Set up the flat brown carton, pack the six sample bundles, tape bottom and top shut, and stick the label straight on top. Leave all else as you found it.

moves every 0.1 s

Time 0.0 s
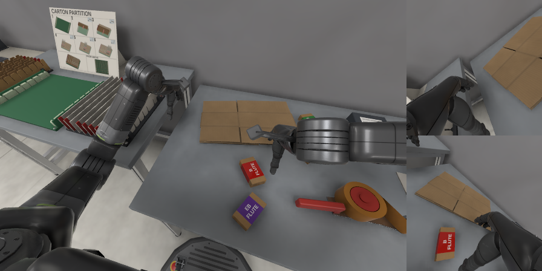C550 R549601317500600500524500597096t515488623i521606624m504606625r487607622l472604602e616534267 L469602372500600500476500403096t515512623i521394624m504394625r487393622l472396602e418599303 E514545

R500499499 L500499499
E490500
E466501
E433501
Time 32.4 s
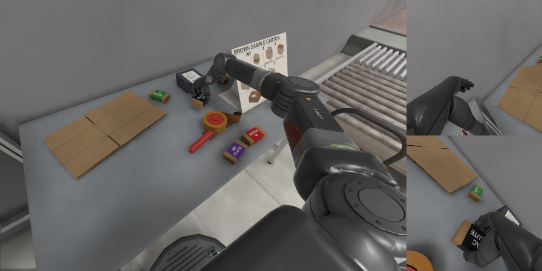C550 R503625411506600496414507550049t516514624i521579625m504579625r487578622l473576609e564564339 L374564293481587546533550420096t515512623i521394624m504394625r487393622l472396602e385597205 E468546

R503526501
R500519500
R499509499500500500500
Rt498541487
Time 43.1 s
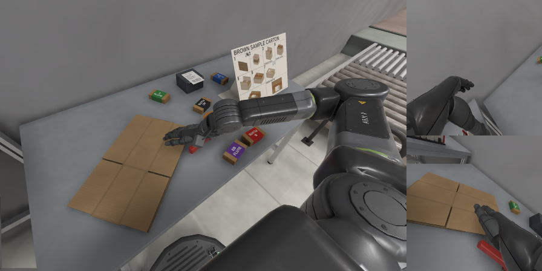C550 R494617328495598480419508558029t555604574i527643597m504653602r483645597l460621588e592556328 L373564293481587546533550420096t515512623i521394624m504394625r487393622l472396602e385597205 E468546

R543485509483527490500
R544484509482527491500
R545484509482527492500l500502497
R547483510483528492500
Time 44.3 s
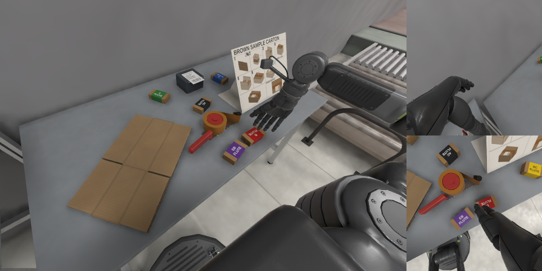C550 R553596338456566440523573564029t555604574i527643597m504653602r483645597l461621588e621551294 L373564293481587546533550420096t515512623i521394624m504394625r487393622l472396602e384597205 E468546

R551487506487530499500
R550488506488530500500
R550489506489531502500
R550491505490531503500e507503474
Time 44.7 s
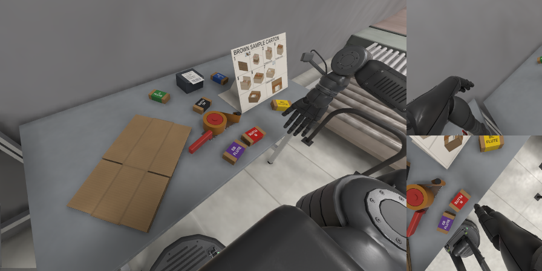C550 R574591341430556455544583535029t555604574i527643597m504653602r483645597l461621588e625551282 L373564293481587546533550420096t515512623i521394624m504394625r487393622l472396602e384597205 E468546

R548494503492531504500e506503474
R543496503495530505500e505503474
R526498502497519503500
R509499501
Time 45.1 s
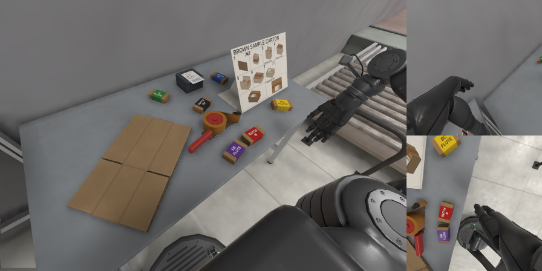C550 R588590343415549478547587512029t555604574i527643597m504653602r483645597l461621588e627552273 L373563293481587547533550420096t515512623i521394624m504394625r487393622l472396602e384597205 E468546

R499499501500500500500
hold
R501500500500501500500
R520503502500505501500
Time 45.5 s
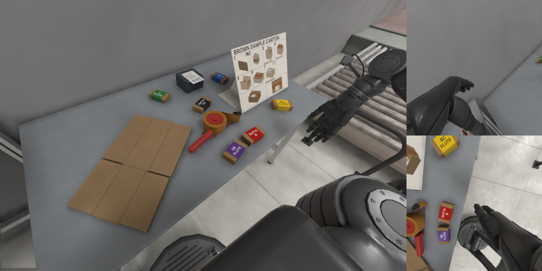C550 R589590344415548479547587512029t555604574i527643597m504653602r483645597l461621588e627552272 L373563293481587546533550420096t515512623i521394624m504394625r487393622l472396602e384597205 E468546

R537507504499510502500
R530506503
R510502501500503500500
R499499501
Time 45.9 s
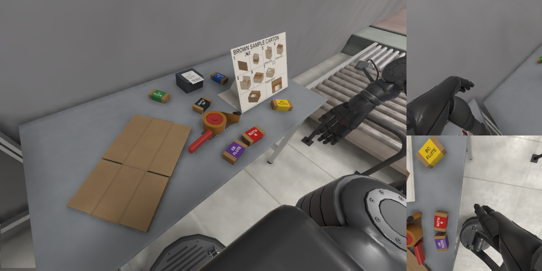C550 R599592345413547487546588507029t555604574i527643597m504653602r483645597l461621588e627552271 L373563293481587546533550420096t515512623i521394624m504394625r487393622l472396602e384597205 E468546

hold
hold
B500499504
B499498512
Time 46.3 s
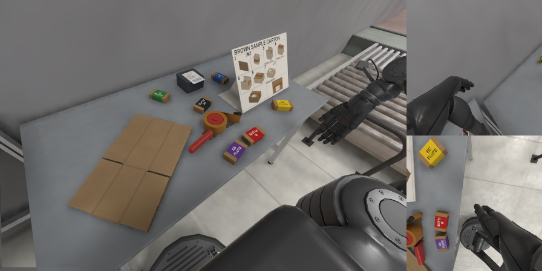C550 R599592345413547487546588507029t555604574i527643597m504653602r483645597l460621587e628552270 L373563293481587546533550420096t515512623i521394624m504394625r487393622l472396602e384597206 E468546

B498496522
B497495530
B497494538
B496492546
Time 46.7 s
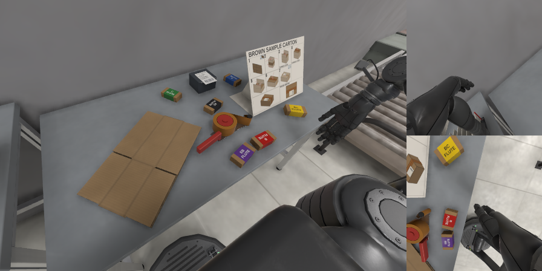C550 R599592345413547487546588507029t555604574i527643597m504653602r483645597l460621587e628552269 L373563293481587546533550420096t515512623i521394624m504394625r487393622l472396602e384597207 E468546

B496490553
B495489560
B495489566
B495488572
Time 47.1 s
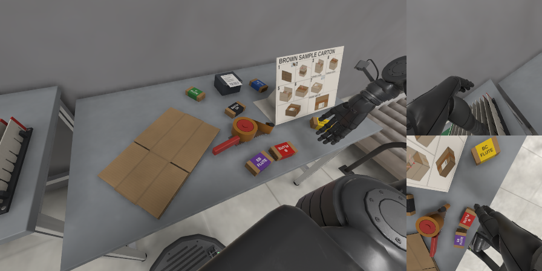C550 R599592345413547487546588507029t555604574i527643597m504653602r483645597l460622587e628552267 L373563293481587547533550420096t515512623i521394624m504394625r487393622l472396602e383597208 E468546

Rl499503497 B495487576
B494486579
B494485581
B494485583
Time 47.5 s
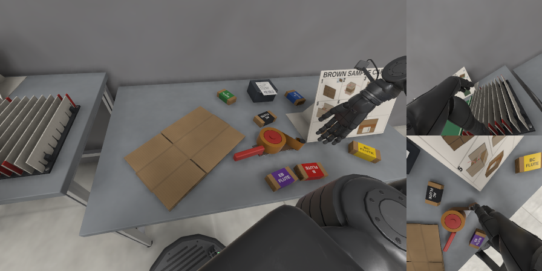C550 R599592345413547487546588507029t555604574i527643597m504653602r483645597l460624584e628552267 L373563293481586547533550420096t515512623i521394624m504394625r487393622l472396602e383597209 E468546

Rl500499501 B494485584
B493486584
B494486582
B494486580
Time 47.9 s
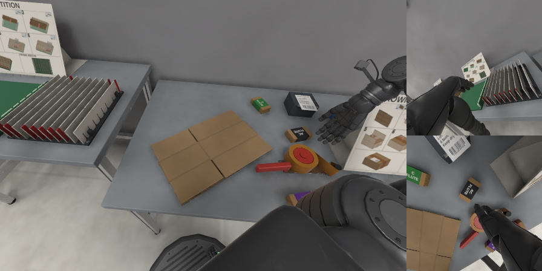C550 R599592345413547486546588507029t555604574i527643597m504653602r483645597l460623585e627552271 L373563293481586547533550420096t515512623i521394624m504394625r487393622l472396602e384597205 E468546

B494486576
B494487572
B495488566
B496490561
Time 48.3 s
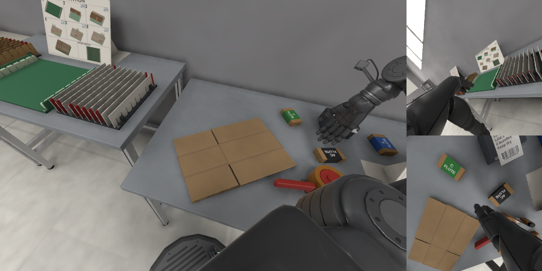C550 R599592345413547486546588507029t555604574i527643597m504653602r483645597l460623585e628552268 L373563293481586547533550420096t515512623i521394624m504394625r487393622l472396602e383597208 E468546

B496491554
B496492547
B497493540
B498494531
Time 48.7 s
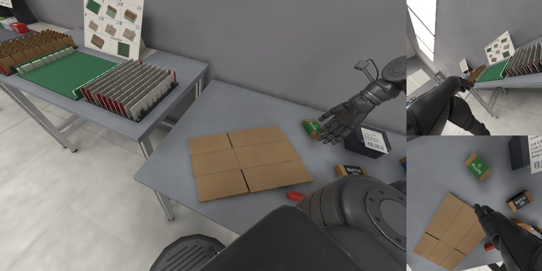C550 R599592345413547487546588507029t555604574i527643597m504653602r483645597l460623585e627552269 L373563293481586547533550420096t515512623i521394624m504394625r487393622l472396602e384597206 E468546

B498496522
B498498514
hold
hold
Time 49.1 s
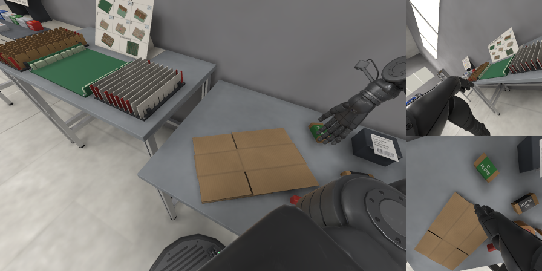C550 R599592345413547487546588507029t555604574i527643597m504653602r483645597l460623585e627552271 L373563293481586547533550420096t515512623i521394624m504394625r487393622l472396602e384597205 E468546

hold
hold
hold
hold
hold
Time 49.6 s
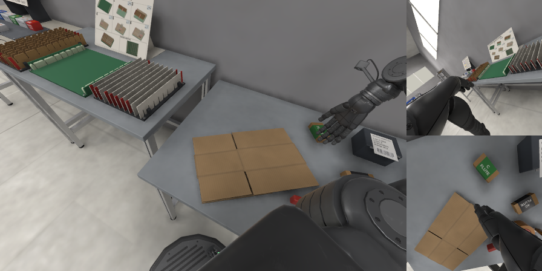C550 R599592345413547487546588507029t555604574i527643597m504653602r483645597l460623585e627552271 L373563293481587546533550420096t515512623i521394624m504394625r487393622l472396602e384597205 E468546

Lt501500500i500499500
Lt520488503i501493497m500496500r500499500
Lt550458495i502483492m500486497r499491497l499498499
Lt559428477i504468479m500466488r498484494l495492495
Lt535411458i505470478m500466485r496470483l491486489
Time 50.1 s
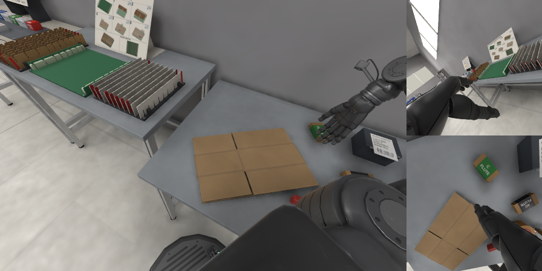C550 R599592345413547487546588507029t555604574i527643597m504653602r483645597l460623585e627552271 L373563293481587546533550420083t563477620i523379617m504378622r487385619l471393601e384597205 E468546

Lt495421455m500471482l490485486
Li502491491r497485488l493490490
Lt481478487i501495494m501491492r499494494
Lt491492495m501496496r499494494l498497496
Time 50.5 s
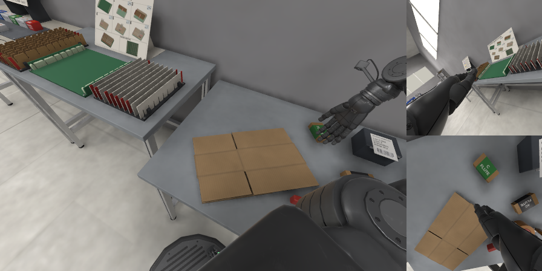C550 R599592345413547487546588507029t555604574i527643597m504653602r483645597l460623585e627552271 L373563293481587546533550420029t560399576i526362603m504349604r483361603l461380589e384597205 E468546

L503502501499499498500i500496496r499495494l499498497
R498501500 L522507508496497492500t497499500m500498497l499498497
R497504501 L540512514493494484500t499500500m500497497
R498506502 L547514517489492478500i500499499r500501500
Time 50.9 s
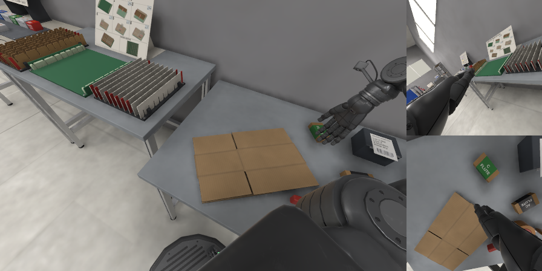C550 R599593345413547487546588507029t555604574i527643597m504653602r483645597l460623585e628552271 L383566296490591541542541419028t555396575i526358600m505348604r482358601l460380588e385597212 E468546

R498505502 L547514518487490473500i500500499r500501500e501485542
R497504501500499500500 L545514517486489471500m500499498r500496495e496478534
R496503500 L543514515486489471500i500498497m500500499r500495494e496478527
R497504500 L542515515486489470500m500501500e500482524
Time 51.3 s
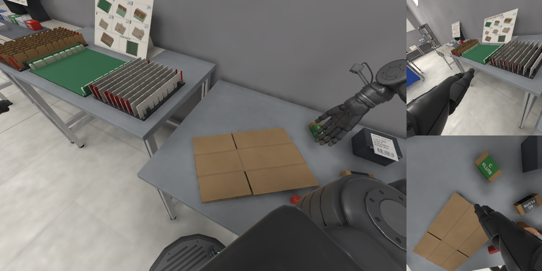C550 R598595346413547486546588508029t555604574i527643597m504653602r483645597l460623585e627552271 L404573302523594524563504423028t556396574i526361602m505346601r483359602l460379588e384589227 E468546

R498504500 L543515515486489470500e502486522
R498504500 L543516515486489470500e503490518
R497504501 L543516515486489470500e503493515
R497504501 L543515514486488470500e503495511
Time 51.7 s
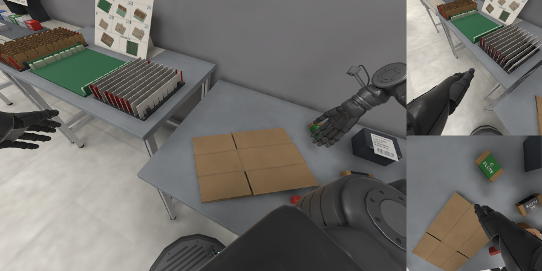C550 R597597346413547486546588508029t555604574i527643597m504653602r483645597l460623585e627552271 L424579308560579512567459438028t556396574i526359601m505347602r483358602l460379588e386584235 E468546

R498504500500499500500 L544517514486488470500e504498508
R498504500 L544517514487489470500e506503506
R498504501 L544518513487489470500e513515508
R497504501 L545518513486488469500
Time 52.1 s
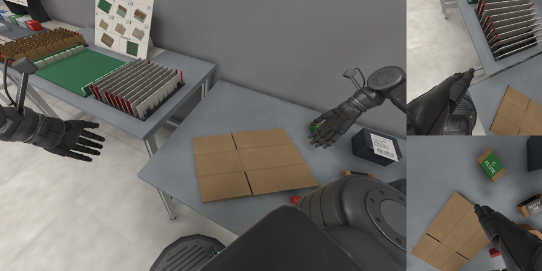C550 R597600346413547485546588508029t555604574i527643597m504653602r483645597l460623585e627553272 L445586314587549510549422460028t556396574i526359601m505347602r483358602l460379588e389586239 E468546

R497504501 L546518513486488470500
R497504500 L546518513486489470500
R498504500500499499500 L547519513486489470500
R498504500 L548518512487489472500
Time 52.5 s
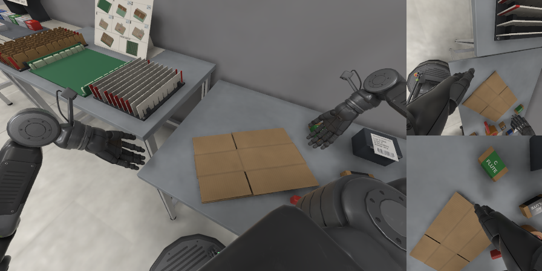C550 R596602346413547484546588508029t555604574i527643597m504653602r483645597l460623585e627553272 L465592321598510519513402485028t556396574i526359601m505347602r483358602l460379588e402601241 E468546

R498504500 L550518512489490475500e531527499
R497504500 L551517514493493484500e525515505
R497504501 L546515513497497493500e524508511
L528509508499499498500e516504509
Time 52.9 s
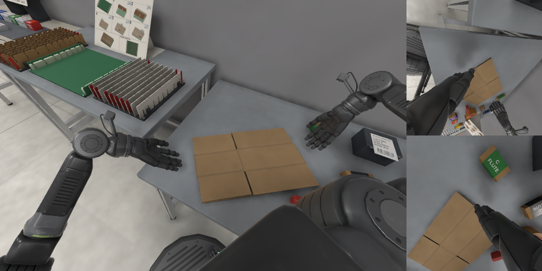C550 R595604347413547484547588508029t555604574i527643597m504653602r483645597l460623585e627553273 L487598327595488529488401496028t556396574i526359601m505347602r483358602l460379588e414609243 E468546

hold
hold
hold
hold
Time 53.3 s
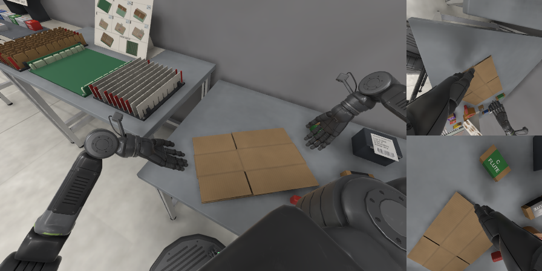C550 R595604347413547484547588509029t555604574i527643597m504653602r483645597l460623585e627553273 L489599327595488530488401496028t556396574i526359601m505347602r483358602l460379588e415609244 E468546

hold
L498500500
R498499500 L497500501
hold
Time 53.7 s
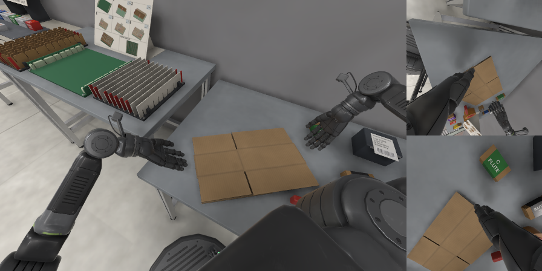C550 R595604347413547484547588508029t555604574i527643597m504653602r483645597l460623585e627553273 L488599328595488530489401496028t556396574i526359601m505347602r483358602l460379588e415609244 E468546

hold
hold
R499508498 L502509499501500496500
R498517495500501500500 L504518498502501492500
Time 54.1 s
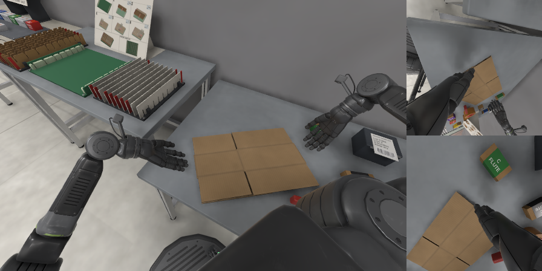C550 R595607346413547484547588508029t555604574i527643597m504653602r483645597l460623585e627553273 L489602327594484529485401496028t556396574i526359600m505347602r483358602l460379587e415610243 E468546

R498521494 L505523497503501491500
R497519494500501500500 L504521498503500492500
R494513496 L503518499502500494500
R490506497 L500513499501500496500l500498497
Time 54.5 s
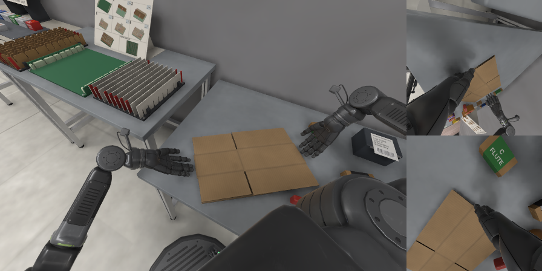C550 R593614345413547485546588508029t555604574i527643597m504653602r483645597l460623585e627553272 L491610327592473528474404492028t556396574i526359600m505348603r483358602l460379587e420617237 E468546

R486501498 L498508499500500497500m500501501
R483498497 L497505499500500498500m500499500
R483492498e500504498 L497502499501500497500m499497497
R485486498r500499501e500504498 L496502499501500496500m499496496
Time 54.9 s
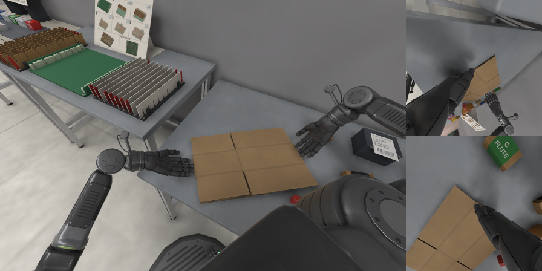C550 R587613344414548486547588508032t555604574i527643597m504658595r483645597l460623585e627553271 L490611327591469527471405491026t556396574i526359600m505352607r483358602l461379587e421618236 E468546

R485483498m500497504r500500501e500501499 L496502499501500496500m499495495
R485482498 L497502499501501496500m499492492
R486481498 L497503498501500495500m499492492
R487479498m501491512 L498503498501500495500m499493493
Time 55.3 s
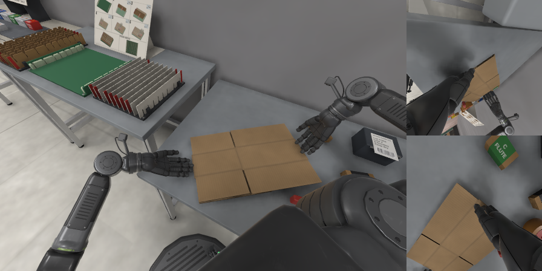C550 R584605343414549486549587508034t555604574i527643597m504663587r483645598l460623585e627553270 L488610326589464527466407489027t556396574i526359600m505350607r483358601l461379587e422619234 E468546

R487479498m501489515 L498504498500500496500m499492490
R487480499m500486519 L499504499500501496500m499492489
R487481499m500485521 L499503499m499491488
R487483499m500482523 L500503499500500497500m499492490
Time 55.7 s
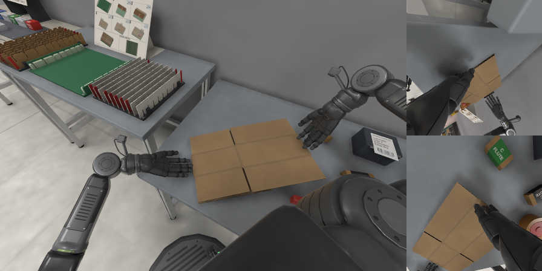C550 R581597342415551486550586508035t555604574i527643597m505664586r483645598l460623585e627551270 L487611326588461526463408489027t556396574i526359600m505350605r483358601l461379587e422620233 E468546

R488489499m500481524
Rm500479526 Li501500500
Rm500479524 Lm498492490
Rm500479523 Lm498491490
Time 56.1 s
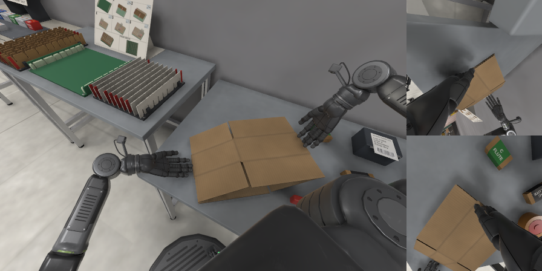C550 R580596342415551486550586508033t555604574i527643597m505660593r483645598l460623585e627551270 L487611326588460527462408488027t556396574i527360601m505350605r483358601l461379587e423620233 E468546

R493499499m500478523 Li500500499
R490493499m500478523 L502503500500501500500m498491489
R487486498m500477523 L504503500m498490487
R483481498m499476523r499501499e500504502 L504503500499500501500i500496496m498488482
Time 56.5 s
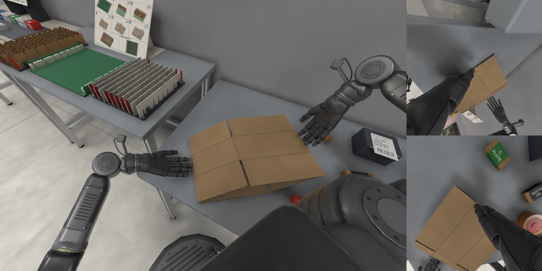C550 R579592342415552486551586508031t555604574i527643597m505657598r483645598l460623585e627551270 L487610326589462526463408488026t556396574i526362604m504349606r483358601l460379587e422620234 E468546

R479479498m499474524r500500499 L504503500i500494493m499489484
R475479497m499473524 L505503500499500501500
R470480495m500474522 L505504500499500501500m499489484
R464483495 L505504500499501502500i500500499
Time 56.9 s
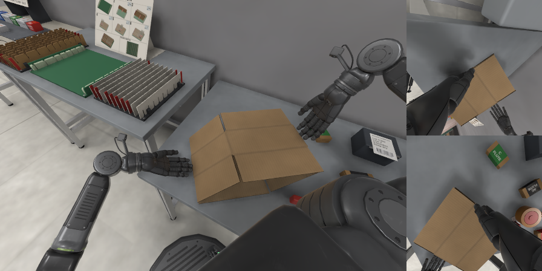C550 R571583342416553487552585509029t555604574i527643597m504653603r483645597l460623585e627551273 L488610327590465527467406489028t556396574i526359600m504348605r483358601l460378587e422619235 E468546

R459487494 L505503501498501502500m498489483
R455493493e498504510 L505503501498500501500i500500499l499497497
R450497492e498506511 L505504500499500501500i501496495m498489483
R447501492 L504504500r500501500
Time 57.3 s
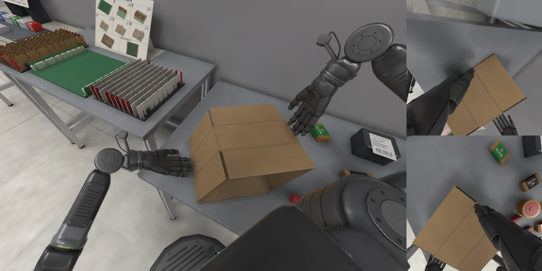C550 R557577340419558488557582510031t555604574i527643597m504657597r483645597l460623585e625551281 L489610328591470527471405490027t556396574i526361602m505347603r483358601l460376584e421618237 E468546

R446506492 L503504501m498489483r500497496
R502501503500500500500 L498501502500500500500m497493488l500501501
Rm500473522 Lm497490483
Rm500498501 Lm499493488
